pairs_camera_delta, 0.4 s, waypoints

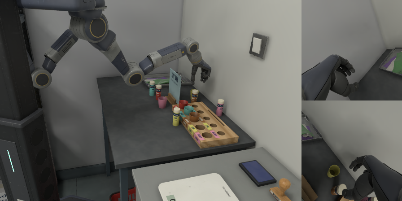R 254 -104 1276, -4 89 45, 80 -24 55, 60, tips 15 9 125, 24 84 125, 6 84 126, -10 40 66, -21 39 60. L -258 -302 1380, 29 66 70, -21 75 -62, 28, tips 15 -25 125, 21 -68 126, 4 -68 125, -12 -69 121, -27 -71 109. Base. Camera 1451, 3 -90 -44

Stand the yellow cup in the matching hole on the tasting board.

R: position x=-2 y=-5 z=+45 rotation rx=+1.2 ry=-1.2 rz=+0.0 grip=-1 thumb thumb_x=+0 thumb_y=+0 thumb_z=+0 index index_x=+0 index_y=+0 index_z=+0 middle middle_x=+0 middle_y=-1 middle_z=+0 ring ring_x=+0 ring_y=+0 ring_z=+0 little little_x=+0 little_y=+0 little_z=+0 | L: position x=+0 y=+0 z=+0 grip=+1 thumb thumb_x=-1 thumb_y=+1 thumb_z=+0 index index_x=+0 index_y=+0 index_z=+0 middle middle_x=+0 middle_y=+0 middle_z=+0 ring ring_x=+0 ring_y=+0 ring_z=+0 little little_x=+0 little_y=+0 little_z=+0 | base forward=+0 left=+0 turn_left=+0.0
